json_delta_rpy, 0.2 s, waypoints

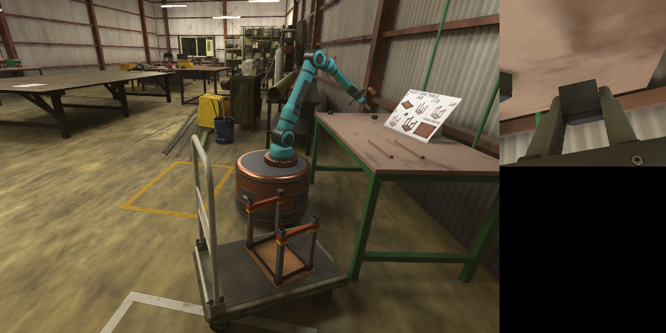R 835 397 789, 74 -9 -67, 12 99 0, 33. Base. Camera -163 -1858 1214, -1 91 -40, 100 1 1

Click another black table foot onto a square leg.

{"arm": {"position": {"x": -2.8, "y": -7.2, "z": 0.8}, "rotation": {"roll": 0.2, "pitch": 0.2, "yaw": 0.0}, "grip": 0.00}}
